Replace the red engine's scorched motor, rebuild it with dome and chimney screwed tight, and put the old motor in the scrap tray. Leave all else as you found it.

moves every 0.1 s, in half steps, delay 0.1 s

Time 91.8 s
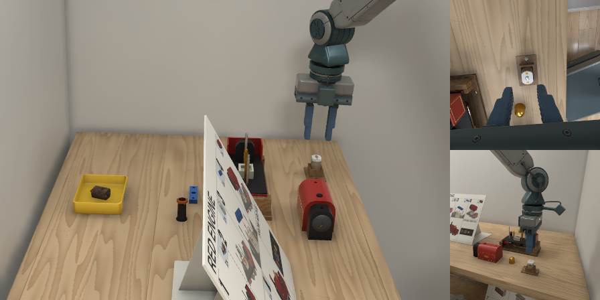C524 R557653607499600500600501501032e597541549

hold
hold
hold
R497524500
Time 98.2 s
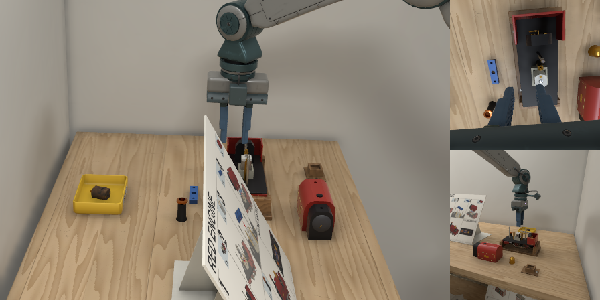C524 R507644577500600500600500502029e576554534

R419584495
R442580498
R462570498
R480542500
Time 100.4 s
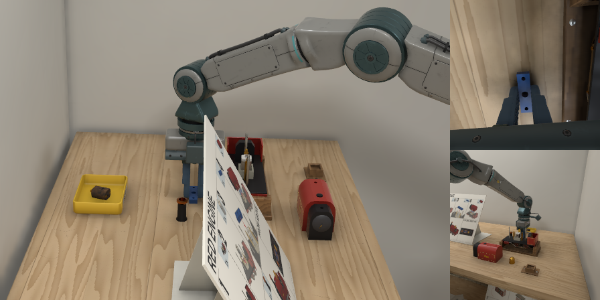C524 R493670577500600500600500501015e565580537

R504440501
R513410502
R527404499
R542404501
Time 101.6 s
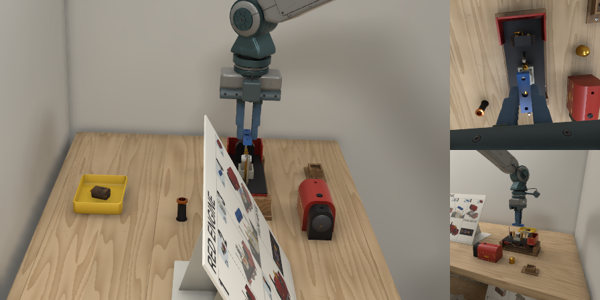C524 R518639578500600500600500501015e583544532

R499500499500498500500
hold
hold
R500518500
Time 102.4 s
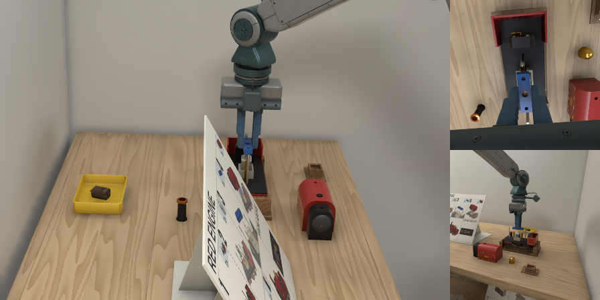C524 R518645578500600500600500502015e581546533

R500520500
hold
hold
R500500500
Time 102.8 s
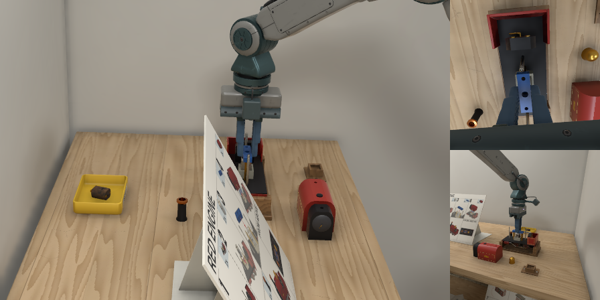C524 R518648578500600500600500502015e581547533

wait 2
R500512500
R500520500
R500522500
hold
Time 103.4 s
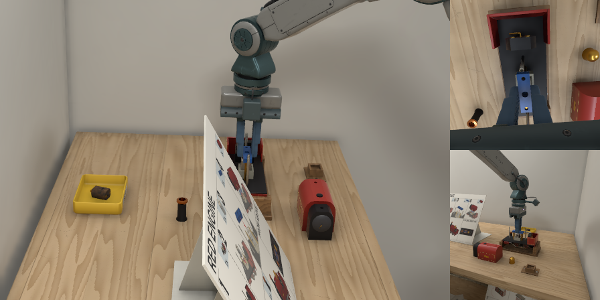C524 R518648578499600500600501502015e580548533

hold
R500508500
R500498500
R500496500
hold
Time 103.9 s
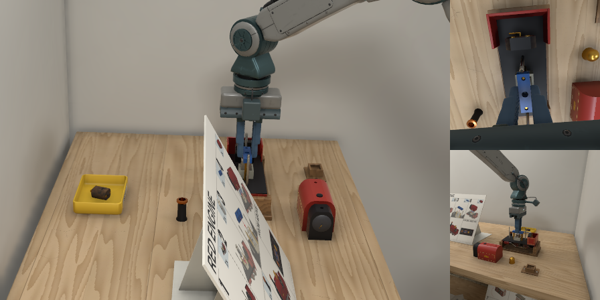C524 R518648578500600499600500502015e581547533

hold
R500500500
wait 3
R500500500500500500515
hold
hold
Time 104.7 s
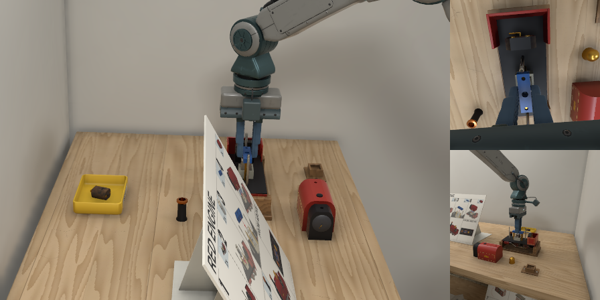C524 R518648578500600499600500502030e581548533

hold
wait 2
R503470497500500500540
R511442492501500499540
R539434474501500501528
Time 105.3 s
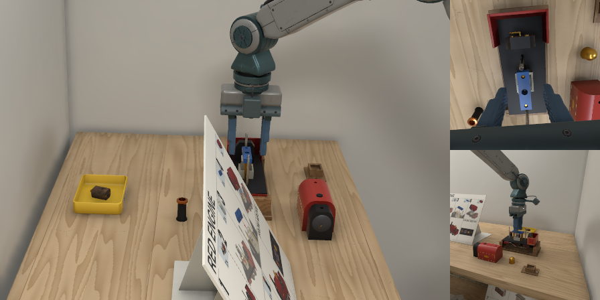C524 R519643577500600500600500502070e583545532

R567456451500500500500
R587486437
R591510433
R593530435
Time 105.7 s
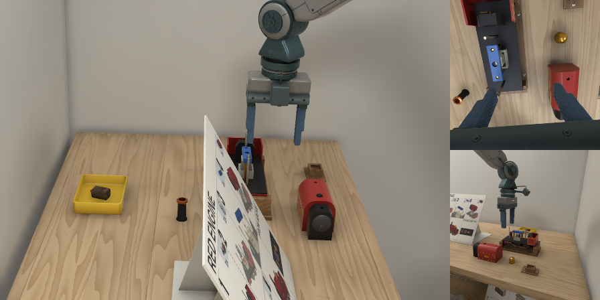C524 R534639566499600500600501502076e594531524

R588540439
R574544447
R554542461
R530526479
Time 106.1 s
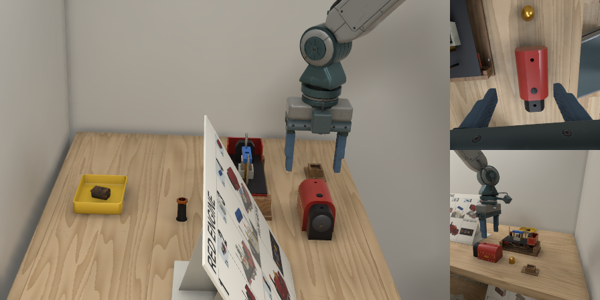C524 R549647556500600500600500502076e600526520

hold
hold
hold
hold
R500528500
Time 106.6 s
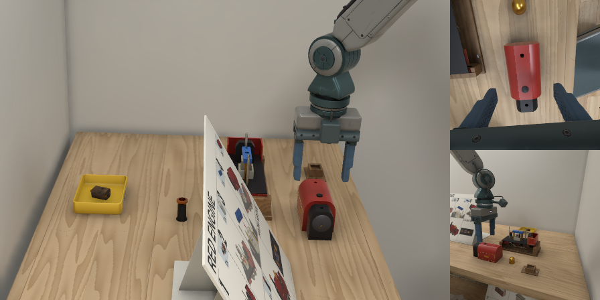C524 R551648555500600500600500502076e600526520

R499556499
R499574499
R499570501
R501562501
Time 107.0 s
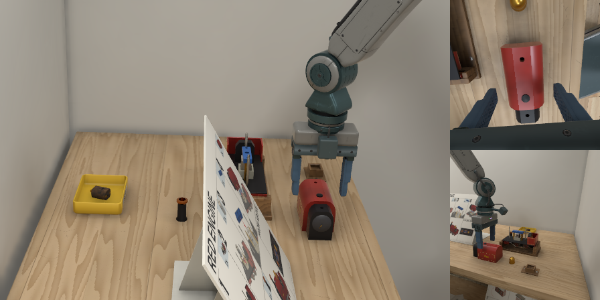C524 R551659555500600500600500502076e593532523

R500554500
R500534500
hold
R500500500
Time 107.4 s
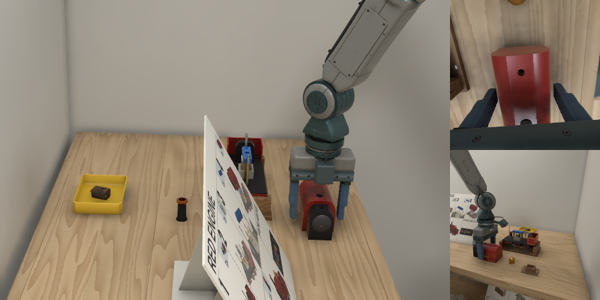C524 R551668555500600500600500502076e589536525

R500498500500500500471
hold
hold
hold
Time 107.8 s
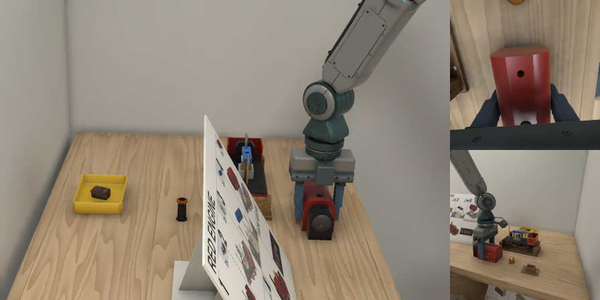C524 R551668555500600500600500502057e589536525

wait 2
R497468500
R493434504
R483406511
R471400519
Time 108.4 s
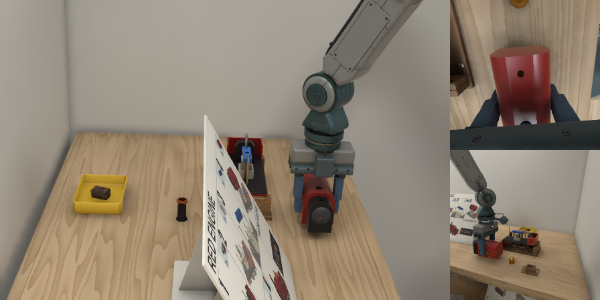C524 R550660555500600500600500502057e594531522

R453402532
R442410540e511494506
R432424547
R426436553
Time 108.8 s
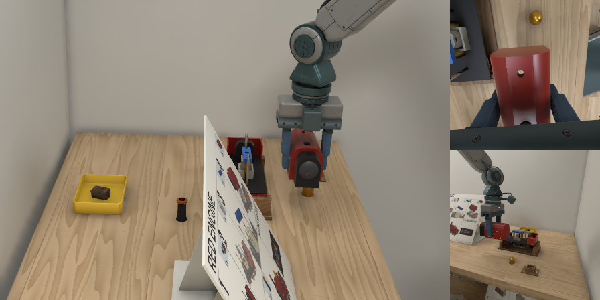C524 R540641562500600500600500502057e596529522

R417450556
R416462557
R426486550
R443506539
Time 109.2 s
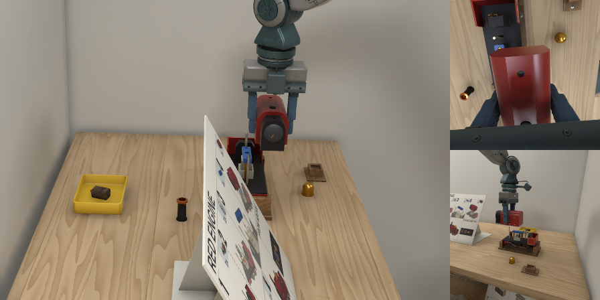C524 R524631573501600499600499502057e588538528

R469512519
R489504508
hold
hold
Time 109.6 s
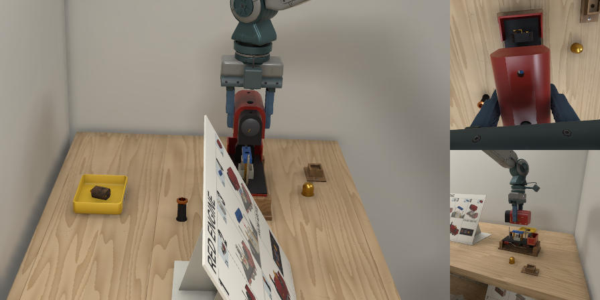C524 R518633577500600500600500502057e585542530

hold
R501522499
R501546499
R499562499
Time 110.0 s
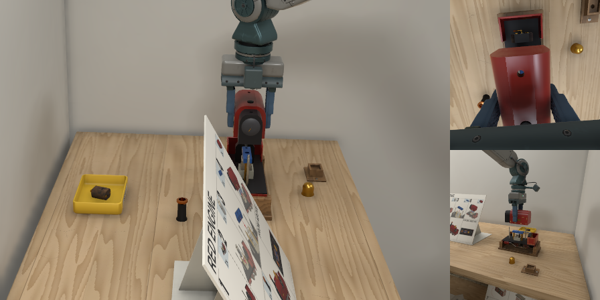C524 R518635577500600500600500502057e584543531

R499558499
R501556499
R501554501
R501546501
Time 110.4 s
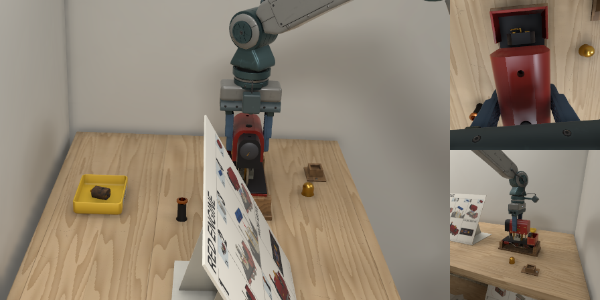C524 R518647577500600500600500502057e580548532

R500534500
R500526500
R500522500
R500514500
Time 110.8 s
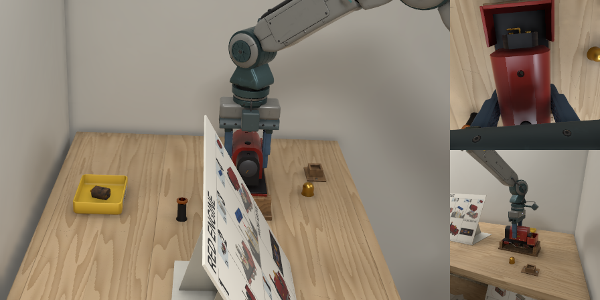C524 R518655577500600500600500502057e578550533

hold
hold
R500500500500500500518
hold
